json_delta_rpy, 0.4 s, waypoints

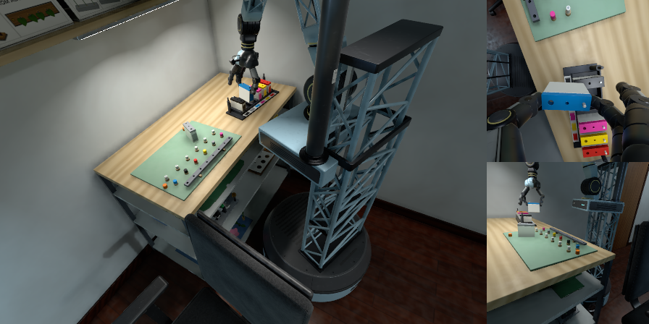R 532 11 991, 0 15 -99, 100 2 0, 78, tips 0 -54 176, 30 95 176, 0 47 178, -30 95 176. Base. Camera -406 684 1606, 60 -38 -70, -61 -79 -9

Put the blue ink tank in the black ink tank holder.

{"arm": {"position": {"x": 45.5, "y": -70.7, "z": -30.4}, "rotation": {"roll": 0.4, "pitch": 0.2, "yaw": 9.8}, "grip": 0.42, "thumb": {"thumb_x": 0.0, "thumb_y": 29.5, "thumb_z": -5.0}, "index": {"index_x": 0.0, "index_y": 0.8, "index_z": -0.2}, "middle": {"middle_x": 0.0, "middle_y": -44.2, "middle_z": -13.0}, "ring": {"ring_x": 0.0, "ring_y": 0.7, "ring_z": -0.1}}}
